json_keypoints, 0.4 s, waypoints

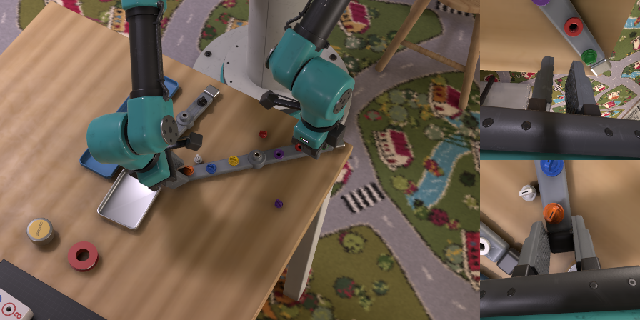R 787 -142 22, -19 46 -87, 93 38 0, 27. L 715 117 68, -2 2 -100, -89 46 2, 17. Camera 1473 47 1301, -50 -5 -87, -13 99 2
{"right": {"points": [809.5, -197.3, 126.1, 765.4, -150.6, 21.9, 809.2, -132.7, 22.2]}, "left": {"points": [716.7, 114.8, 187.6, 698.4, 125.4, 68.1, 731.4, 108.2, 67.3]}}

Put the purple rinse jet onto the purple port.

{"right": {"points": [809.6, -197.3, 126.2, 778.2, -145.5, 22.1, 796.7, -138.0, 22.2]}, "left": {"points": [745.8, 98.0, 186.3, 725.5, 94.9, 66.6, 761.1, 106.2, 66.1]}}
